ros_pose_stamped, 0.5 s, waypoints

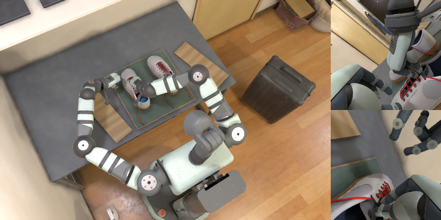R 553 8 869, 8 -18 -98, 97 22 4, 0, tips 12 36 105, 14 43 105, 5 37 56, -8 34 50. L 587 90 931, 5 -29 -96, -26 92 -29, 9, tips 13 -24 104, 13 -54 106, 5 -37 63, -8 -34 56. Base. Camera -30 280 2260, 27 -23 -94, -51 -86 6
right_pose: {position: {x: 0.5527, y: 0.0081, z: 0.8685}, orientation: {x: 0.622, y: 0.776, z: -0.045, w: 0.088}}
right_gripper: {position: 0.0000}
right_thumb: {thumb_x: 0.0115, thumb_y: 0.0360, thumb_z: 0.1054}
right_index: {index_x: 0.0140, index_y: 0.0430, index_z: 0.1054}
right_middle: {middle_x: 0.0054, middle_y: 0.0368, middle_z: 0.0556}
right_ring: {ring_x: -0.0081, ring_y: 0.0338, ring_z: 0.0502}
left_pose: {position: {x: 0.5866, y: 0.0896, z: 0.9315}, orientation: {x: -0.132, y: 0.980, z: -0.149, w: 0.003}}
left_gripper: {position: 0.0086}
left_thumb: {thumb_x: 0.0127, thumb_y: -0.0242, thumb_z: 0.1045}
left_index: {index_x: 0.0131, index_y: -0.0543, index_z: 0.1055}
left_middle: {middle_x: 0.0053, middle_y: -0.0366, middle_z: 0.0628}
left_ring: {ring_x: -0.0081, ring_y: -0.0337, ring_z: 0.0560}
base: {forward: 0.0000, left: 0.0000, turn_left: 0.000}

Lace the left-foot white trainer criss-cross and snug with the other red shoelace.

right_pose: {position: {x: 0.5521, y: 0.0127, z: 0.8794}, orientation: {x: 0.593, y: 0.798, z: 0.104, w: -0.030}}
right_thumb: {thumb_x: 0.0136, thumb_y: 0.0459, thumb_z: 0.1018}
right_index: {index_x: 0.0162, index_y: 0.0325, index_z: 0.1017}
right_middle: {middle_x: 0.0054, middle_y: 0.0379, middle_z: 0.0544}
right_ring: {ring_x: -0.0081, ring_y: 0.0348, ring_z: 0.0488}
left_pose: {position: {x: 0.5866, y: 0.0897, z: 0.9314}, orientation: {x: -0.132, y: 0.980, z: -0.148, w: 0.003}}
left_gripper: {position: 0.0083}
left_thumb: {thumb_x: 0.0128, thumb_y: -0.0246, thumb_z: 0.1049}
left_index: {index_x: 0.0130, index_y: -0.0548, index_z: 0.1059}
left_middle: {middle_x: 0.0054, middle_y: -0.0373, middle_z: 0.0623}
left_ring: {ring_x: -0.0081, ring_y: -0.0338, ring_z: 0.0561}
